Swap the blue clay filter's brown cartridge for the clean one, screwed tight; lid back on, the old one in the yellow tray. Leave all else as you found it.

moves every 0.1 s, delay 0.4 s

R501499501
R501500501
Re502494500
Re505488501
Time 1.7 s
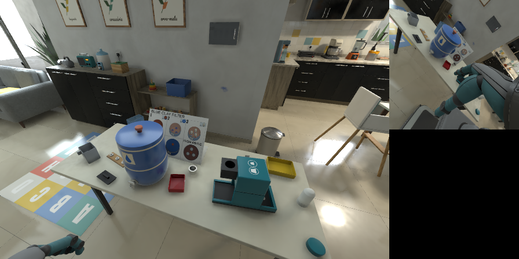C534 R439580263500600500520500598080t513490603i518589604m503590605e510558251 E512534

Re506481501
R502500501e507477501
Re507475501
Re506475501
Re505476501
R501499501e504479501
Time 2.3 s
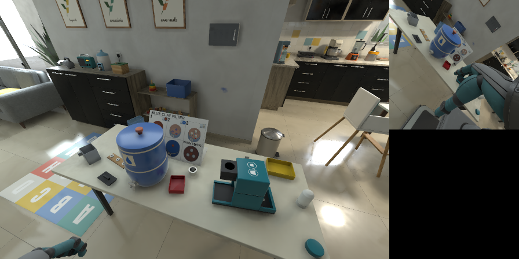C534 R439583263500600500520500598080t513490603i518589604m503590605e511559251 E512534

Re502483501
R502498501
hold
hold
hold
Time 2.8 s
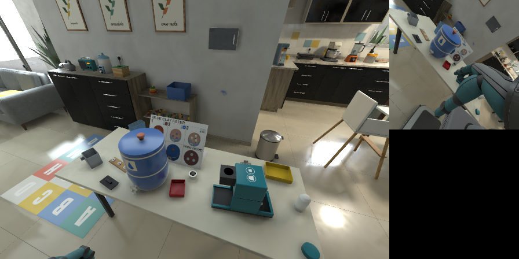C534 R439593263500600500520500598080t513490603i518589604m503590605e513557251 E512534

E496502
E476509
E445520
E412532
E391540
E388541
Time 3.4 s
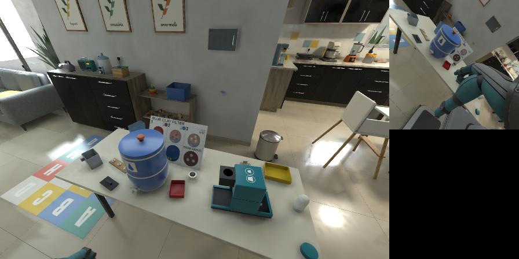C534 R439594262500600500519500598080t513490603i518589604m503590605e514557251 E511535

E404535
E437523
hold
hold
hold
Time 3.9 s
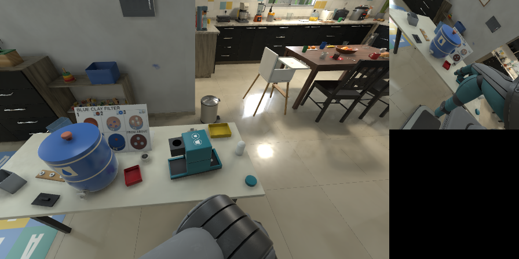C544 R430590235500600500473500596080t513490603i518589604m503590605e501553259 E484545

hold
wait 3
B500502500
B501507499
R500500501 B502513499
B503519499
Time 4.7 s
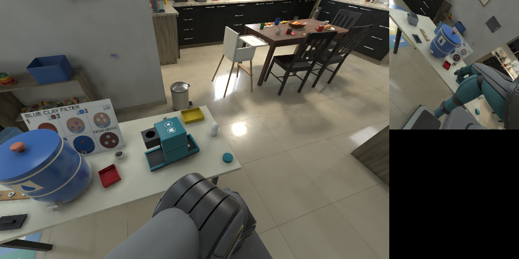C547 R429589225500600500457500590080t513490603i518589604m503590605e496552261 E475548

B503524498
B504529498
B505535498
B506540497
B507545496
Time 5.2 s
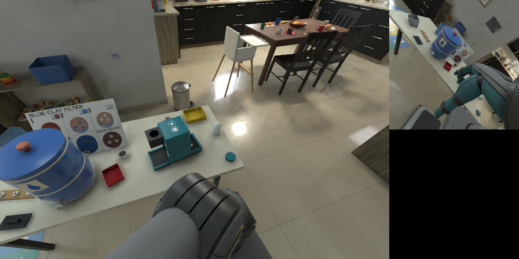C547 R429589225500600500457500590080t513490603i518589604m503590605e497552261 E475548

B507549496
B508553496
B508557496
B509561496
B509564496
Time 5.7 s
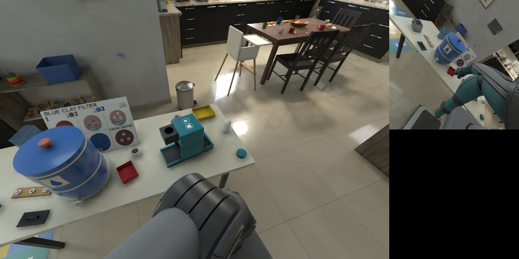C547 R429589225500600500457500590080t513490603i518589604m503590605e498552261 E475548

B510567495
B510570495
B510572495
B511573494
B511574494
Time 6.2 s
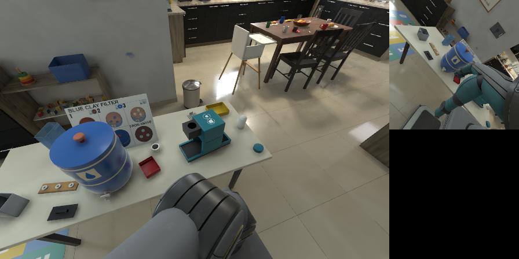C547 R429589225500600500457500590080t513490603i518589604m503590605e499552262 E475548

B511575495
B511576495
B511576494
B511576494
B511574495
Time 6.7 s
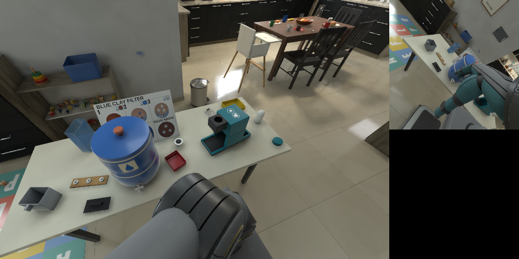C547 R429589225500600500457500590080t513490603i518589604m503590605e499552262 E475548

B511573495
B511571495
B510569495
B509566495
B509564495
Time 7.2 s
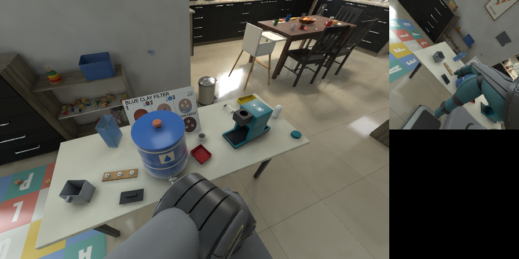C547 R430589225500600500457500590080t513490603i518589604m503590605e500552262 E475548

B509560495
B508556496
B508552496
B507549497
B506544497
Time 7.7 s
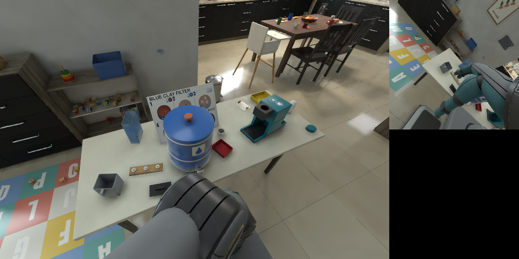C547 R430589225500600500457500590080t513490603i518589604m503590605e499552262 E475548

B505539497
B505533497
B504528498
B504523499
B503518499
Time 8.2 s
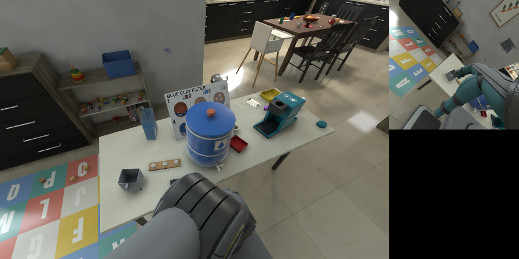C547 R430589225500600500457500590080t513490603i518589604m503590605e498552261 E475548

B502512499
hold
hold
hold
hold
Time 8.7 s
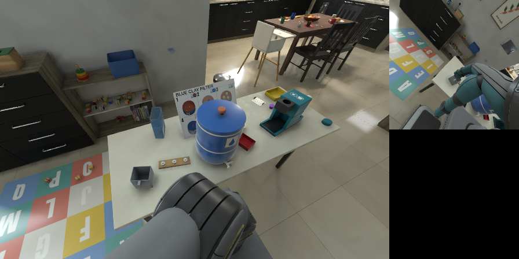C547 R430589225500600500457500590080t513490603i518589604m503590605e497552261 E475548

hold
R500499503
R498499508500501500500
R493499518499503500500
R487499532499506499500
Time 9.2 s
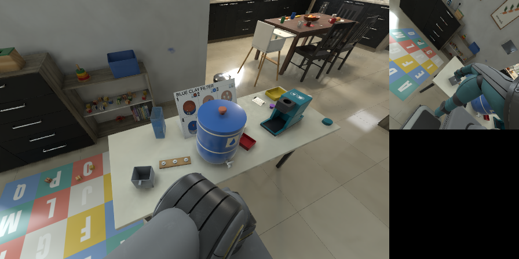C547 R430589225500600500457500590080t513490603i518589604m503590605e496552261 E475548

R482499546499509499500
R479499561499512499500
R479499575498514499500
R482498590497516499500
R488498603497518499500
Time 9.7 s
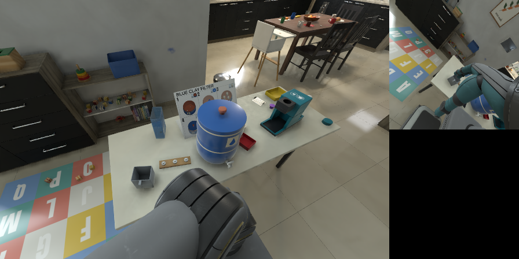C547 R427589232501600499461501592080t513490603i518589604m503590605e496551262 E475548

R497498613497521500500
R509498621497522500500
R523497626497524501500
R538497628497525502500
R554497626497526502500
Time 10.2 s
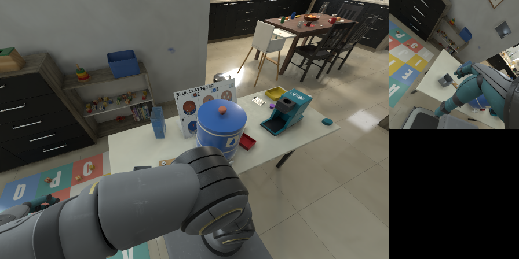C547 R419589266502600495483505598080t513490603i518589604m503590605e498550269 E475548

R569499622498525503500
R583502617500522502500
R595506611502519501500
R606509601503516500500
R614511587504514498500e516499498
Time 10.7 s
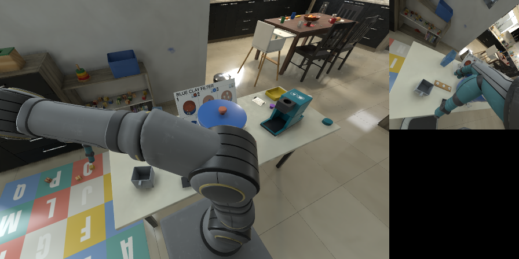C547 R431588319498599490519510598080t513490603i518589604m503590605e505548277 E475548

R617511570504513497500e513499496
R619510555505513496500e510499494
R618509542505512496500
R602507524504510497500
R586506513503508497500
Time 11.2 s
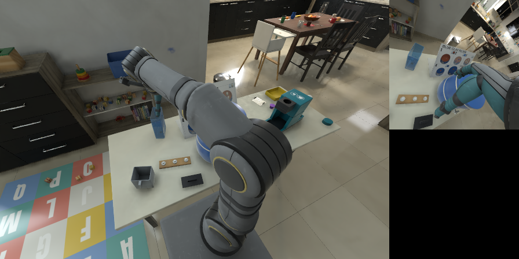C547 R471591362494600492543509590080t513490603i518589604m503590605e513547279 E475548

R570505506502507497500
R552504502502505497500
R534502501
R517501500501502498500
hold
